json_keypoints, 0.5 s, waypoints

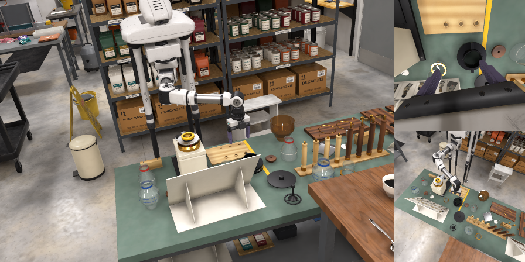R 766 257 184, -2 -1 -100, -19 98 -1, 92. Base. Camera 2274 -205 1117, -87 14 -48, 23 97 -12
{"arm": {"points": [769.2, 258.8, 304.1, 777.1, 202.6, 184.5, 755.6, 312.1, 183.7]}, "base": [0.0, 0.0, 0.000]}

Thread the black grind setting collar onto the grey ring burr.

{"arm": {"points": [789.4, 305.7, 233.3, 815.5, 256.2, 113.3, 759.9, 353.0, 113.2]}, "base": [0.4, -0.4, 0.000]}
